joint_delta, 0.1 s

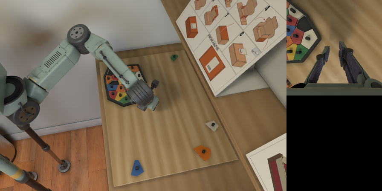R joints -36 109 88 108 -85 -100 71, 742 -73 81, 30 34 -89, 64 -77 -8, 26. Torso joints 595. Base. Camera 542 -578 859, 19 58 -80, 95 -31 0

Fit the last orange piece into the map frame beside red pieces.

R577488510421509524567500 B500500500
